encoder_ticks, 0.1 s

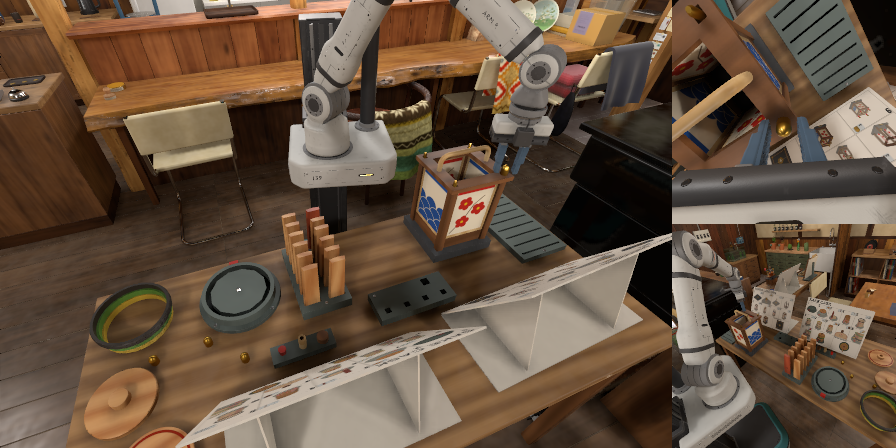R joints -50 25 99 0 55 -114, 401 410 261, 0 1 -100, 27 96 1, 30. Torso joints 544. Base. Camera 1044 -35 693, -74 4 -67, 7 100 -2
1477,2333,3175,2051,2678,747,30,544,0,0,2048

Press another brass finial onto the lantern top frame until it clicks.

1477,2329,3171,2051,2687,747,30,544,0,0,2048
